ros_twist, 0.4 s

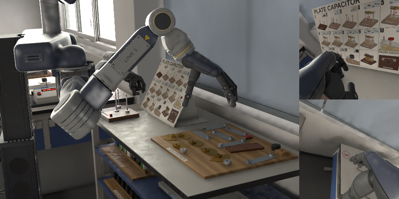R 401 -491 359, 0 0 -100, 97 -26 0, 96, tips 15 -12 123, 21 106 124, 4 106 125, -13 107 122, -28 104 102. L 425 543 146, 23 -19 -95, -65 -76 -1, 19, tips 17 -23 106, 17 -70 108, 7 -44 74, -10 -40 66, -22 -39 59. Base. Camera 22 -1565 651, 20 95 -24, 97 -22 -5

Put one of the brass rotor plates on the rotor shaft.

right_twist: {linear: {x: 0.000, y: -0.001, z: 0.000}, angular: {x: 0.00, y: 0.00, z: 0.00}}
right_gripper: {position: 0.096}
right_thumb: {thumb_x: 0.000, thumb_y: 0.000, thumb_z: 0.000}
right_index: {index_x: 0.000, index_y: 0.000, index_z: 0.000}
right_middle: {middle_x: 0.000, middle_y: 0.000, middle_z: 0.000}
right_ring: {ring_x: 0.000, ring_y: 0.000, ring_z: 0.000}
right_little: {little_x: 0.000, little_y: 0.000, little_z: 0.000}
left_twist: {linear: {x: 0.068, y: -0.229, z: -0.022}, angular: {x: -0.01, y: -0.01, z: -0.31}}
left_gripper: {position: 0.019}
left_thumb: {thumb_x: 0.000, thumb_y: 0.000, thumb_z: 0.000}
left_index: {index_x: 0.000, index_y: 0.000, index_z: 0.000}
left_middle: {middle_x: 0.000, middle_y: 0.000, middle_z: 0.000}
left_ring: {ring_x: 0.000, ring_y: 0.000, ring_z: 0.000}
left_little: {little_x: 0.000, little_y: 0.000, little_z: 0.000}
cmd_vel: {linear: {x: 0.000, y: 0.000}, angular: {z: 0.000}}
